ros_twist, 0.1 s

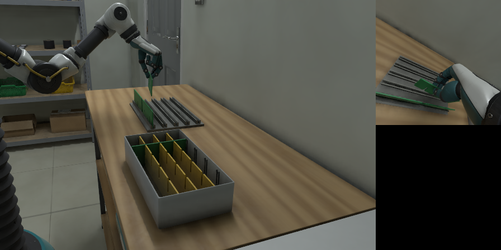R 607 -305 154, -1 -1 -100, 79 -61 0, 0, tips 15 40 124, 24 53 125, 6 54 125, -10 43 56, -22 42 51. Base. Camera -80 -1157 375, 68 65 -35, 70 -72 2

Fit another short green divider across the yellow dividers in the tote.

twist: {linear: {x: -0.115, y: -0.206, z: -0.001}, angular: {x: -0.03, y: 0.01, z: -0.58}}
gripper: {position: 0.000}
thumb: {thumb_x: 0.000, thumb_y: 0.000, thumb_z: 0.000}
index: {index_x: 0.000, index_y: 0.000, index_z: 0.000}
middle: {middle_x: 0.000, middle_y: 0.000, middle_z: 0.000}
ring: {ring_x: 0.000, ring_y: 0.000, ring_z: 0.000}
little: {little_x: 0.000, little_y: 0.000, little_z: 0.000}
cmd_vel: {linear: {x: 0.000, y: 0.000}, angular: {z: 0.00}}
